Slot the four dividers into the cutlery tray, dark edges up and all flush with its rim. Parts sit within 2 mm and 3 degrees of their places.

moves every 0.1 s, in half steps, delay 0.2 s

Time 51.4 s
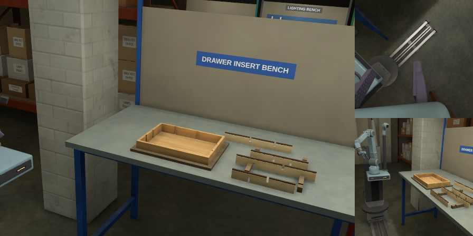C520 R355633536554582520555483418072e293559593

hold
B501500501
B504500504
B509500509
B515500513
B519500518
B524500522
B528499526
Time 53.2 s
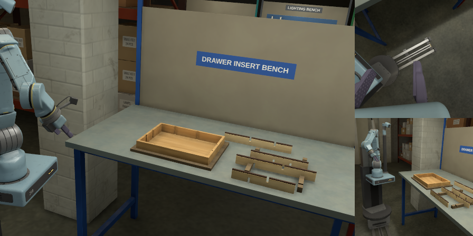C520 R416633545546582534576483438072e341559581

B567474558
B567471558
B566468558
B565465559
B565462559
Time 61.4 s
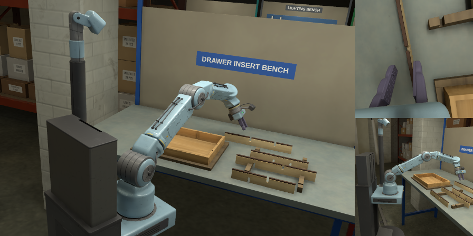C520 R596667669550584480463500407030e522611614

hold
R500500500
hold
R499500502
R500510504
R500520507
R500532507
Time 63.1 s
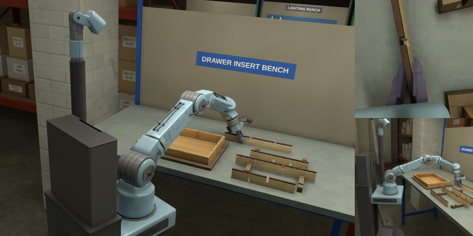C520 R597684671550584480463500407012e524619618

R500500500500502500488
hold
R500500500
hold
hold
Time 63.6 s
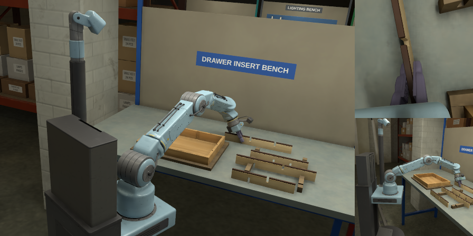C520 R597684672550584480463500407008e524620619

hold
R500478500
R500452500
R498420499501502498500
R493410496501508498500
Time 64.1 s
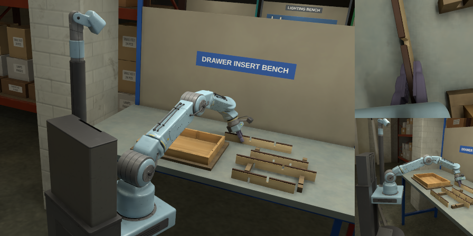C520 R597683672550584480463500407007e524619618

R479432484500526500500
R466468471500546500500
R458492469498556499500
R457496468498558499500
R457500468500558500500
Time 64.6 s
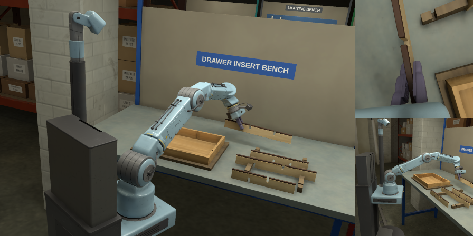C520 R593665668545585471446501416007e521614618

R455502466500558500500
R454502468497558501500
R454502468497560501500
R455502471498558499500
R453500470500558500500
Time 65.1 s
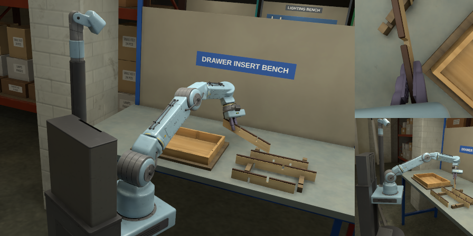C520 R581665660524585452410500456007e519615620

R452502471500560500500
R453502470497560501500
R453500470497558501500
R453500473500558500500
R453500473500560500500
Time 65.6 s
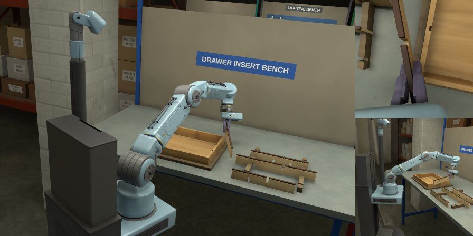C520 R568665652495584447400500510007e517612618

R455500474499558502500
R455500474499558502500
R457500475500556500500
R456500476500556500500
R457498477499558502500
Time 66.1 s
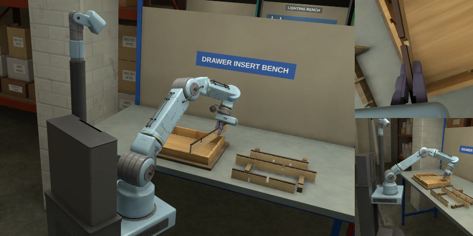C520 R556665645468584457420500560007e515602613

R457498477499558502500e468464484
R457500477500556500500
R456500479500556500500
R460498477500556500500
R462498478499556502500
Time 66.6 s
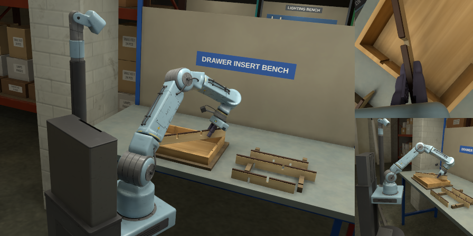C520 R544665639450584480463500593007e506591607

R459498479499558502500
R464498479500554500500
R467498481500548500500e457474482
R475498484500540500500
R479502489499532502500
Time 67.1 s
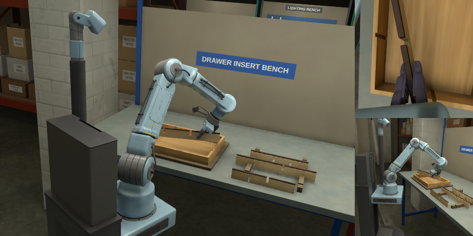C520 R534665633446584506511500599007e495581600

R488512492499518502500
R497522498
R500518500
hold
hold
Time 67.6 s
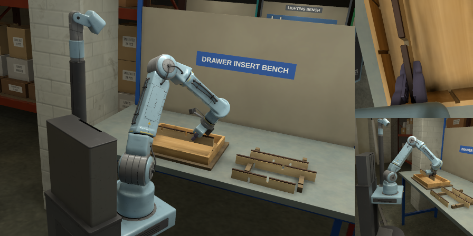C520 R529667630450584521539500592007e490578599

hold
R499506502502500501500
R499512502503500499500
R499512502
R500508500
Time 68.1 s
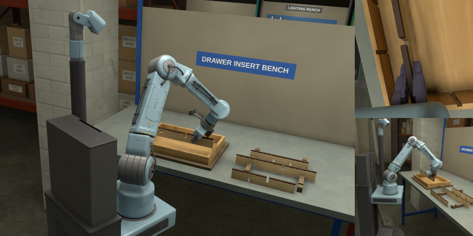C520 R529669630450584521538500592007e490579600

R500506500
R500508500
R500508500
R500508500
R500506500
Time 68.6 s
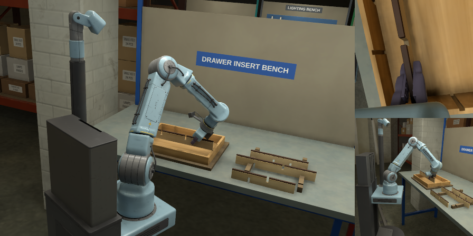C520 R529671630451584521538499592007e491580601

hold
hold
R500512500
R500524500
R500532500
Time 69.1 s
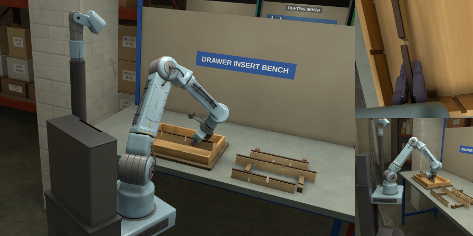C520 R529673630451584521538499592007e491581602

R500532500
R500528500
R500524500
R500518500
R500512500
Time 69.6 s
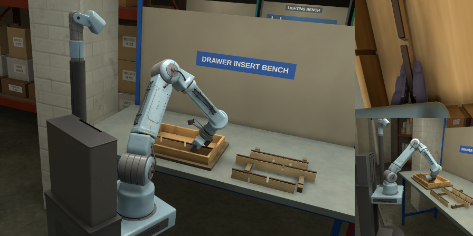C520 R529681630450584521538499592007e493584606

R500506500
hold
hold
R500500500
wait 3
R500500500500500500513
hold
hold
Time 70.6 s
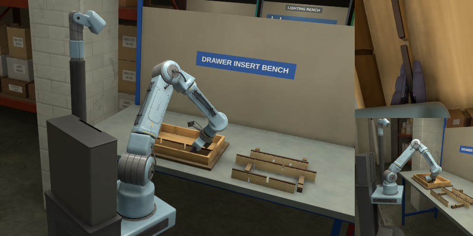C520 R529683630450584521538499592007e494586607

hold
hold
hold
R502498504500500500504
R503494507
R501474506
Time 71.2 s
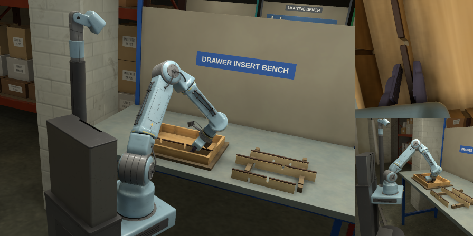C520 R529683630450584522538499592021e494586607

R501448503
R501420498501498498500
R505410496503496495506
R518428483510484480500
R532460473516468468500
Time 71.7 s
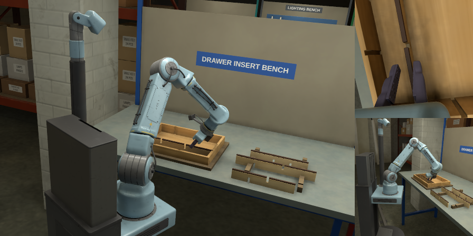C520 R529672631451584521538499593025e492580601

R539484468519460460500
R543498463518456457500e488478464
R542502460515454458500
R544502461512452455500
R544502461508452458500
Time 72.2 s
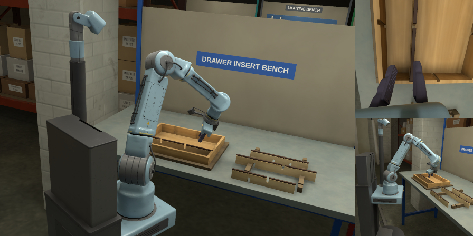C520 R537661624470593523507478597031e487571588

R544502461504450460500
R544500461500450460500
R546500458498448458500
R545500460494448461500
R545500460490446463500
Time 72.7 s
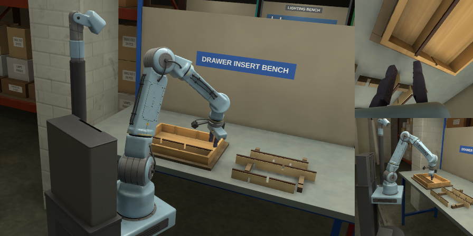C520 R549662614498598522454480586031e487567578

R544500457487446465500
R544500457483448468500
R546498458480448468500
R544498457476446470500
R544500457474446474500
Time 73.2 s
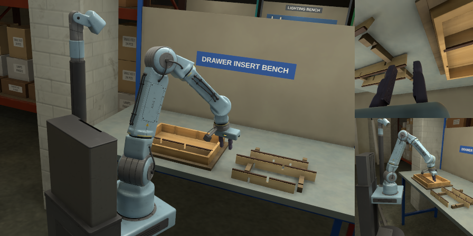C520 R562662603521596517416509553031e489565571

R544500457471448474500e511502502
R545500455467448477500
R544500457465448480500
R545498455465450485500
R542498456464450486500
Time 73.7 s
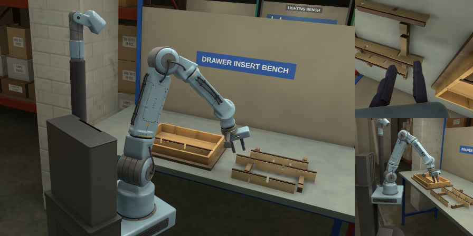C520 R574661591538592508407538500031e492565570

R542498456460450489500
R542500456458450492500
R541500458458454495500
R542498456456454498500
R540498457455456500500
